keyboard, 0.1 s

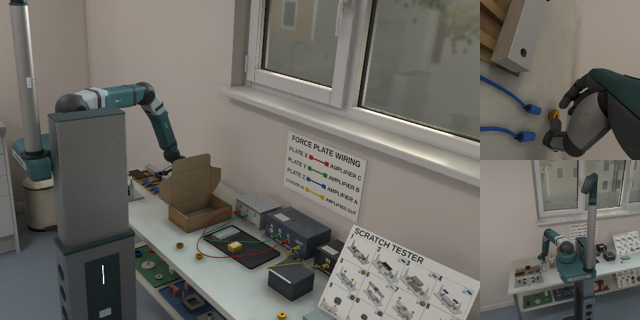R -173 967 2197, 57 82 -1, -2 3 100, 11, tips 18 28 107, 18 65 108, 6 44 74. Base. Camera 1012, 2 36 93, 100 -6 0

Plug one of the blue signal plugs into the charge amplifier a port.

> a2 f4 s1
